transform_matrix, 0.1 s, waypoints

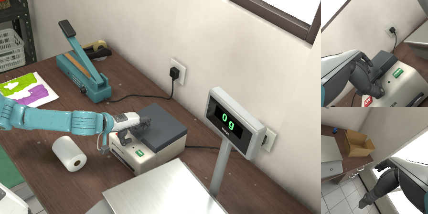R 450 11 428, 0 0 -100, 100 0 0, 96, tips 15 -12 123, 21 106 124, 4 106 125. L 367 589 110, 21 38 -90, -44 -79 -44, 30, tips 16 -16 107, 16 -78 108, 6 -43 74. Camera 771 -192 1016, -30 69 -66, 89 46 8
right matrix: 0.000 1.000 0.000 0.450 1.000 0.000 0.000 0.011 0.000 0.000 -1.000 0.428; gripper: 0.096; thumb: 0.015 -0.012 0.123; index: 0.021 0.106 0.124; middle: 0.004 0.106 0.125
left matrix: 0.875 -0.435 0.214 0.367 -0.485 -0.788 0.381 0.589 0.003 -0.437 -0.900 0.110; gripper: 0.030; thumb: 0.016 -0.016 0.107; index: 0.016 -0.078 0.108; middle: 0.006 -0.043 0.074

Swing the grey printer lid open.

left matrix: 0.870 -0.445 0.212 0.370 -0.493 -0.785 0.376 0.601 -0.001 -0.432 -0.902 0.103; gripper: 0.031; thumb: 0.016 -0.016 0.108; index: 0.016 -0.079 0.108; middle: 0.006 -0.044 0.074
